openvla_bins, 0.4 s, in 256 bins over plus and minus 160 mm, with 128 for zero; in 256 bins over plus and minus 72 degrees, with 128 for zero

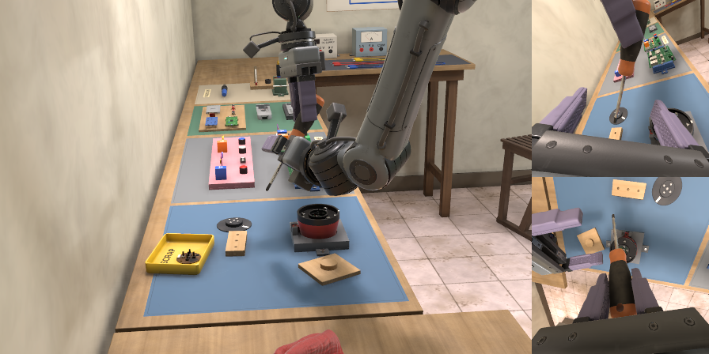R 73 -117 1222, 11 99 12, -29 -9 95, 34. L 49 -33 1169, -28 -9 95, 83 48 29, 94. Base. Camera 544, -4 -94 -33

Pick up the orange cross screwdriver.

128 128 128 128 128 128 66 121 124 157 128 128 128 123 128 128 128
